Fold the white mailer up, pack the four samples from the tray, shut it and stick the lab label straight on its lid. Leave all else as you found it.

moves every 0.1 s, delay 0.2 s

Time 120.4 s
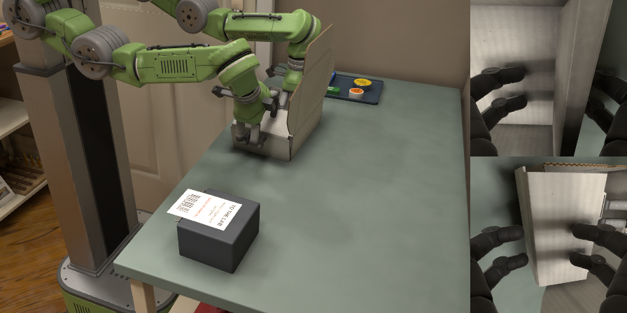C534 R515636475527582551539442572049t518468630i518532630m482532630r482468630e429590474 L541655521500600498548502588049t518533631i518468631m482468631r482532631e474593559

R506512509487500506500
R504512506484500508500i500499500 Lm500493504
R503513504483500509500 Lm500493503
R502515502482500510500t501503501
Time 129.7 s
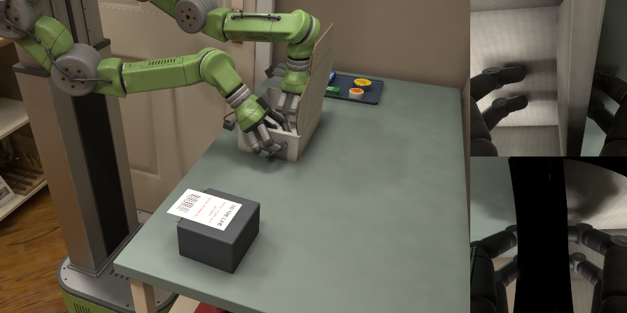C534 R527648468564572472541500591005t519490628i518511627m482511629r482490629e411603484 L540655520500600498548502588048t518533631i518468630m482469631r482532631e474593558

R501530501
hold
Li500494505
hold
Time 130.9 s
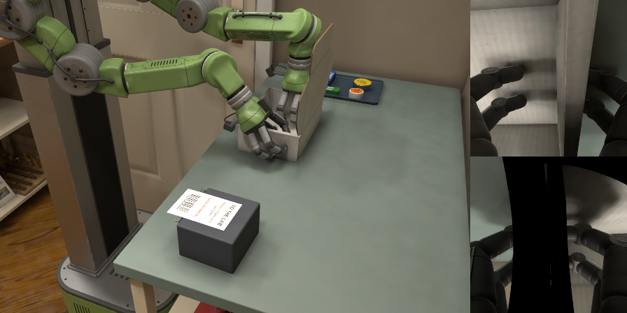C534 R527650469562574473540500592005t518489629i518510626m482510628r482489629e413603484 L541654520499600497547503588050t518533631i518466633m482467632r482532631e475592558

Li500497501
L504503500500500500500i500498500
Li500500499
Li500501499
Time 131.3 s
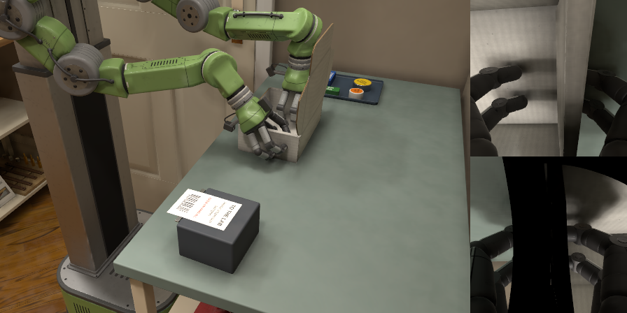C534 R527650469562574473540500592005t518489629i518510626m482510628r482489629e412603484 L541654520498600497547503588052t518532631i518464634m482468631r482532631e476592558

Li500502498
R500522500t500506497i500495498m500491496r500511495 Lt500502502i500500501m500498503r500502502
R501509500t500501499i500499499m500498499r500503499 Li500501501
R501498501t500499500i500501500m500501500r500499500
R501497501t500498500 Li500501501
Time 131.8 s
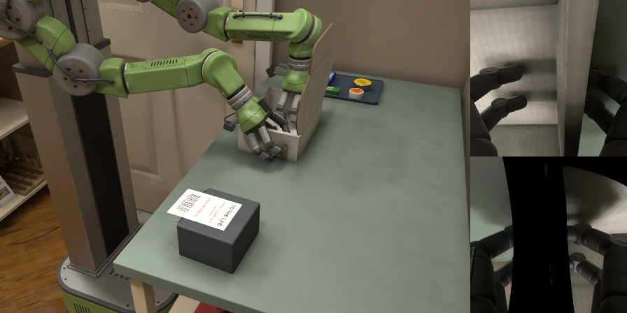C534 R527650469562574473540499592005t518489629i518510627m482510628r482489629e412603484 L541654520499600497547503588053t518534632i518465632m482467632r482533632e475592558

R501492500499501498500t500498500i500502500m500502500r500498500
R500478500501500503500t500498500i500503500m500502500r500498500
R497462499504500510500t500493500i500508501m500508500r500492500 L497500502502500499500i500501501m500499501
R488449494507500516500t500488501i500515502m500513501r500487500 L496494503503500498500
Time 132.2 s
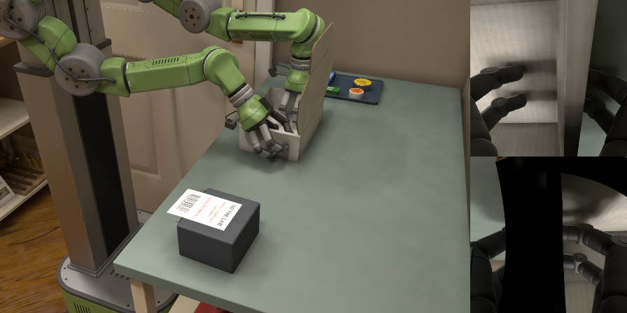C534 R528648469561574473541500591010t518487629i518512627m482512629r482487630e412603484 L542654520498600497547503588053t518534633i518466633m482467633r482534633e475592558

R476446487508500520500t500487503i500513503m500513502r500487501 L495482504i500501501m500499501
R460453480508499520500t500491502 L497463504501500499500
R448464476507499518500m500505501 L497449504500499498500
R442470474507499517500e494487495 L496443506498498495500i500499499
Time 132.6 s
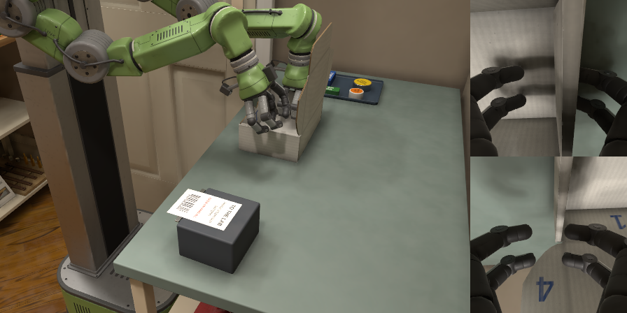C534 R521628466544588481541500591035t518474631i518525629m482524630r482475630e418595483 L541649521500600499547500588052t518534633i518466634m482466634r482534633e474591559

R444473475506499517500t500500499e498491495 L492444509496497490500m500501499e495490504
R452477478505499515500e502492495 L489449514493496483500e466501518
R465484483503499512500e501490496 L488456517491495479500e456508523
R481490491 L488464517491496481500e459510521
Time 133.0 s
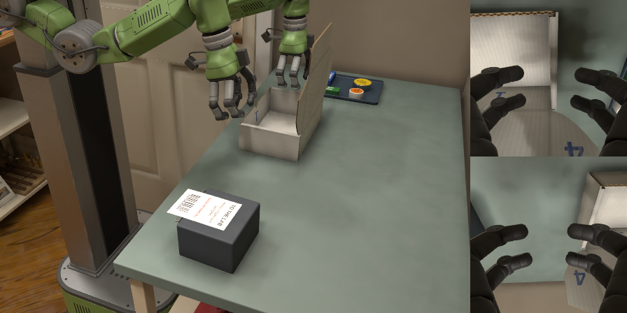C534 R498617457524597491539499592040t518472631i518527630m482527630r482473630e416589481 L540627523510599496545499590052t518534633i518466633m482466633r482534633e470585561

R492497497501500503500 L490473512494497486500
L495486506497498492500
Re501498500 Le497506502
hold
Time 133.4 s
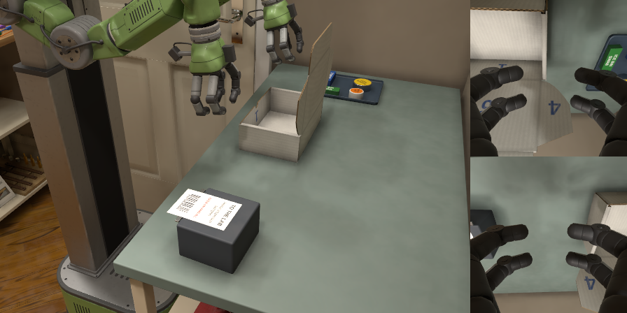C534 R491613454516598494539499592039t518472631i518527630m482527630r482473630e416586481 L536613529534593486540500592053t518534633i518466633m482467633r482534633e454589570

L500500500
hold
hold
hold
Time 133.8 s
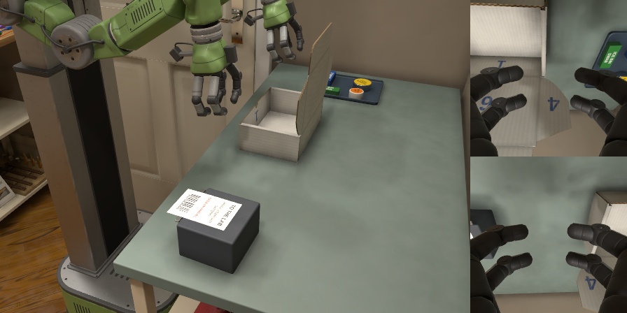C534 R491613453516599494539499592039t518472631i518527630m482528630r482473630e416586480 L537613529535592485539500592053t518534633i518466633m482467633r482534633e454590570

R498500501 L498500501
R497500500 L497499501
R497500500 L497499501
hold
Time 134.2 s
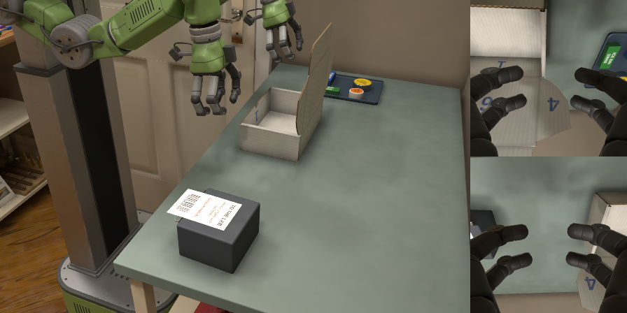C534 R491613454516599494539499592039t518472631i518527630m482528630r482473630e416586481 L536613529535592486539500592053t518534633i518466633m482467633r482534633e454590570

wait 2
Lt500500501i500500501m500499501
Lt500505505i500495505m500494505r500505505
Lt500515511i500483512m500482512r500517512
Lt500527513i500474513m500474513r500526513
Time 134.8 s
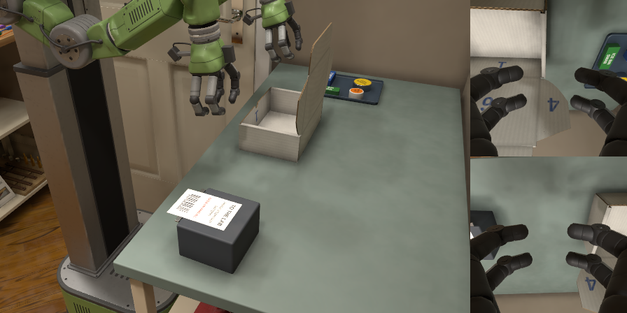C534 R490613454516599494539499592039t518472631i518527630m482528630r482473630e415586481 L536613529535592486539500592053t518534633i518466633m482466633r482534633e453590570

Lt500532508i500471509m500471509r500529509
hold
Lt501513500i500486500m500486500r500514500
hold
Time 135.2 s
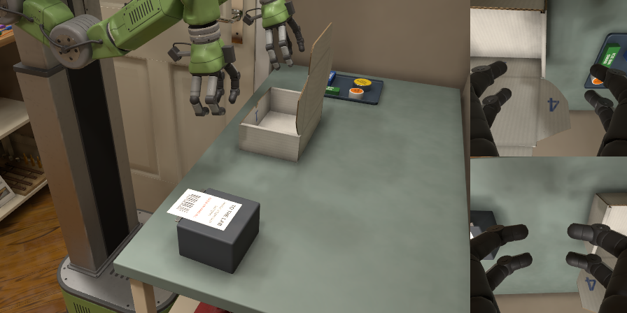C534 R490613454516599494539499592039t518472631i518527630m482528630r482473630e415586481 L536613529535592486539500592105t518561647i518440647m482440647r482560647e453590571

hold
hold
Ri500501501
Rt500495506i500506506m500506506r500494506
Rt500484513i500520514m500520514r500480514
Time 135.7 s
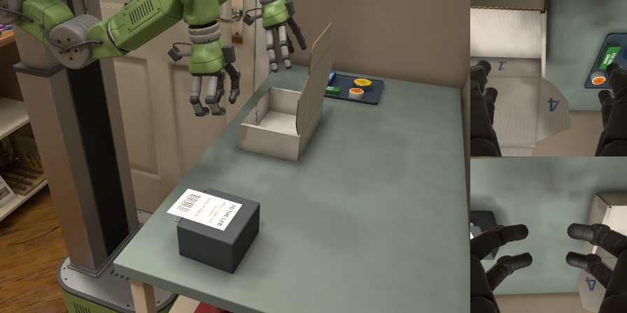C534 R490613454516599494539499592039t518472631i518527630m482528630r482473630e415586481 L536613529535592486539500592126t519574647i518425647m482426647r482574647e453590570

Rt500468516i500536516m500536516r500464516
Rt500464510i500539510m500539510r500461510
Rt500472503
Rt500484499i500513499r500487499
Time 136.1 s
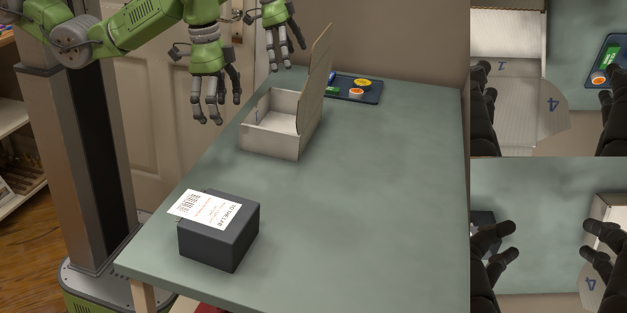C534 R490613454516599494539499592090t519449646i518554646m482554646r482446646e415586481 L536613529535592486539500592126t519574647i518425647m482426647r482574647e453590570

hold
Ri500501500m500501500
L500500502500499500500t500497500i500503500m500503500r500497500
L507503510499492502500t500492500i500509500m500509500r500491500
L516507519498483504500t500489500i500512500m500512500r500488500
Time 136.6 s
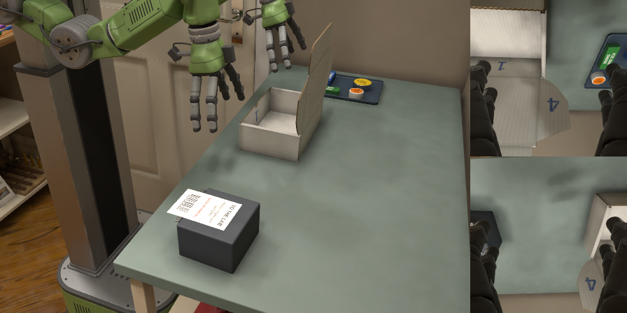C534 R490613454516599494539499592126t519426646i518574646m482574647r482426647e415586481 L536613529535592486539500592126t519574647i518426647m482426647r482574647e453590571

L524511529497474507500t500490499i500511499m500511499r500489499
L528513536496468508500t500492499i500510499m500510499r500489499
L529514540496465509500t500494500i500511500m500511500r500489500
L529514541497465509500t500495500i500512500m500512500r500487500
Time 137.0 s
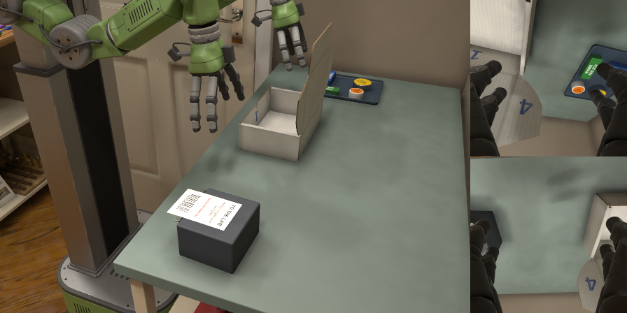C534 R490613454516599494539499592126t519426646i518574647m482574647r482426647e415586481 L543616538531595492513504599106t519562647i518439647m482439647r482561647e457589570

L529514541497465508500t500494500i500512500m500512500r500487500
L529514542497465508500t500493500i500512500m500512500r500488500
L529514542497465508500t500492500i500512500m500512500r500488500
L530514541497465508500t500491500i500512500m500512500r500488500
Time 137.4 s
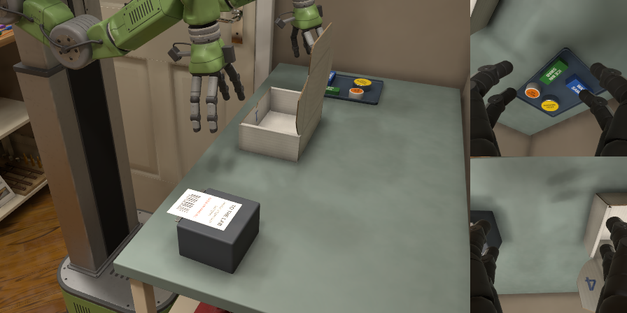C534 R490613454516599494539499592126t519426646i518574647m482574647r482426647e415586481 L556623554520598500463508593085t519554647i518453647m482453647r482546646e469584569

L530515541497465508500t500491500i500512500m500512500r500488500
L529515540497465508500t500491500i500505500m500505500r500495500
L524516534497471507500t500491500i500505500m500505500r500496500
L517516525498479505500t500488500i500503500m500503500r500498500
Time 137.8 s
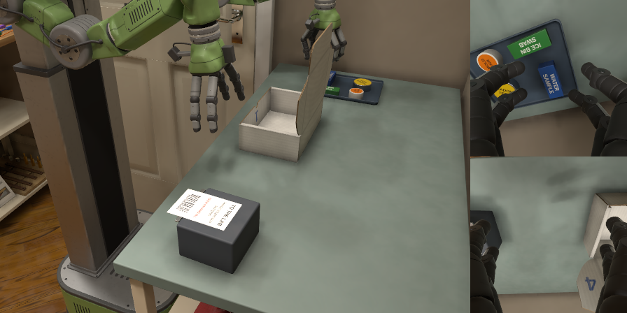C534 R490613454516599494539499592126t519426646i518574647m482574647r482426647e415586481 L569629571506600502423504564061t519544647i518466647m482466647r482532646e486578572

L508510513499489502500t500498499i500506499m500506499r500495499
L502503504t500490498i500519496m500519496r500482496
Lt500496500i500501500m500501500r500499500
Lt500492499i500507499m500506499r500494499
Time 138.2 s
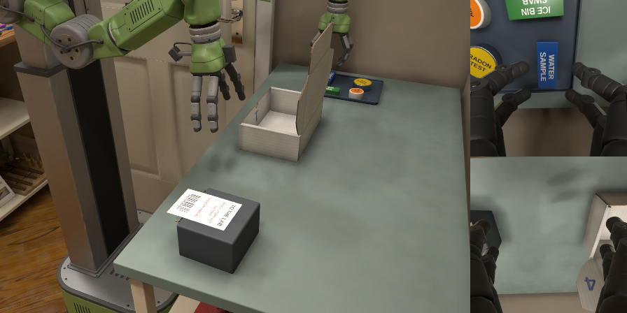C534 R491613454516599494539500592126t519426646i518574647m482574647r482426647e415586481 L575634579499600500409499542047t519534646i518471646m482471646r482529646e498574576

Lt500500501i500491502m500491502r500509502
R499500500
L500500499
hold
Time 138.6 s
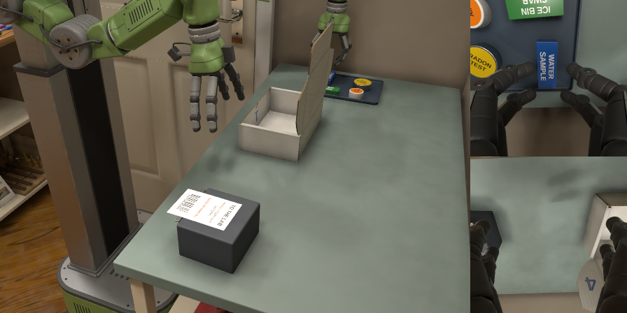C534 R490613454516599494539499592126t519426646i518574647m482574647r482426647e415586481 L575634579500600500409500542037t519528646i518475646m482475646r482525646e498574577

L500499499
hold
hold
hold
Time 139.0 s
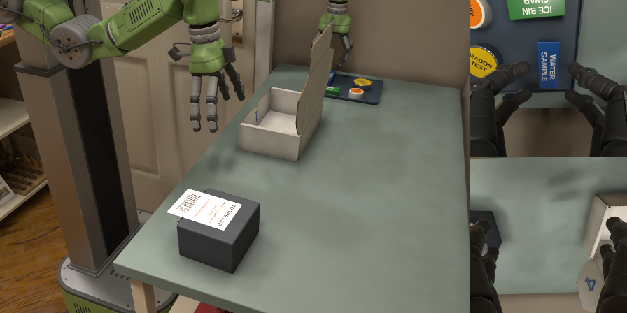C534 R490613454516599494539500592126t519426646i518574647m482574647r482426647e415586481 L576635579500600500409500542042t519529647i518471647m482471647r482529646e498574576

L498504500500499500500e500497500
L497510500
L497517500
L498521500
L500522500
